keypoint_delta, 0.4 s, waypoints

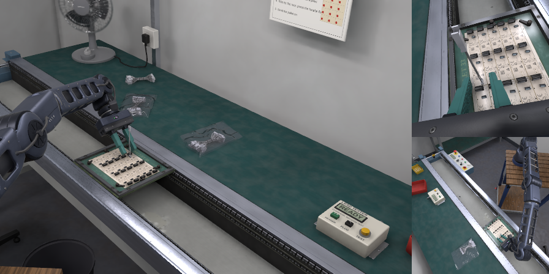R -232 821 1311, 49 71 -51, -72 0 -69, 30. Camera 853, 1 51 86, 100 -3 0

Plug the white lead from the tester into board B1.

R489483509507501507494501494
